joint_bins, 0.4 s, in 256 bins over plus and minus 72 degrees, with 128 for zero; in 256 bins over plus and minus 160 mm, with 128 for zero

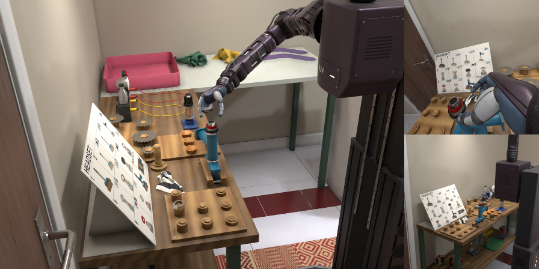R joints -41 76 4 113 -25 11 148, 379 -264 1011, 15 81 -57, 98 -18 0, 32, tips 13 8 105, 12 70 105, 5 36 62, -8 34 54, -18 33 50. Torso joints 800. Base. Camera 611 913 1557, -15 -88 -46, -98 19 -4

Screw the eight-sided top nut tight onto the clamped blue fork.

127 128 129 128 128 128 128 125 128 123 128 130 133 129 127 130 139 128 127 132 128 128 130 128 128 128 128
